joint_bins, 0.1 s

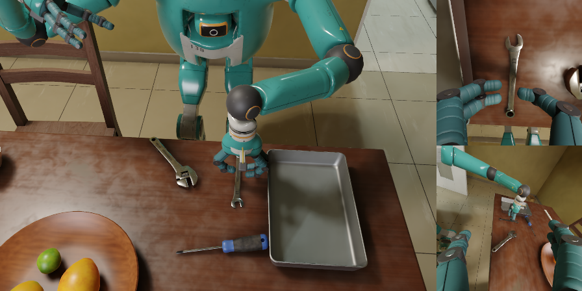R joints 54 67 28 115 -60 87 -134, 437 -230 325, 24 86 -44, 93 -7 36, 126, tips 0 -75 146, 12 74 147, -12 74 147. L joints 98 43 -56 82 -105 99 -34, 581 105 34, 0 2 -100, -1 -100 -2, 23, tips 0 21 130, 12 -20 131, -12 -20 131. Torso joints 356. Camera 1101 83 754, -64 -4 -77, -6 100 0

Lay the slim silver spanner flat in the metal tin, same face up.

128 128 128 128 128 128 128 255 128 128 128 128 128 128 128 128 128 128 128 128 128 127 127 128 46 128 128 128 128 128 128 128 128 128 128
